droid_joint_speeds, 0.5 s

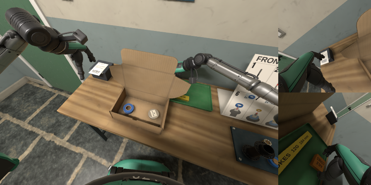R joints 69 41 -71 75 87 -47 -56, 626 -151 45, 30 -8 -95, 27 96 1, 58, tips 15 10 124, 24 84 126, 6 84 125, -10 40 66, -21 39 60. L joints 42 62 -22 126 54 -89 41, 482 262 218, 0 0 -100, -100 0 0, 96, tips 15 12 123, 23 -106 124, 6 -106 125, -10 -40 67, -22 -39 60. Torso joints 243. Base. Head 5 45. Camera 135 6 508, 61 6 -79, 8 -100 -1

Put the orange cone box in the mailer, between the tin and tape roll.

[-0.05, -0.03, 0.00, -0.06, 0.00, 0.04, -0.06, 0.42, 0.000, 0.004, 0.000, 0.000, -0.003, 0.000, 0.000, -0.002, 0.000, 0.000, 0.000, 0.002, 0.001, -0.001, 0.000, 0.00, 0.00, 0.00, 0.00, 0.00, 0.00, 0.00, 0.00, 0.000, 0.000, 0.000, 0.000, 0.000, 0.000, 0.000, 0.000, 0.000, 0.000, 0.000, 0.000, 0.000, 0.000, 0.000, 0.000, 0.000, 0.000, 0.000, 0.00, 0.00]
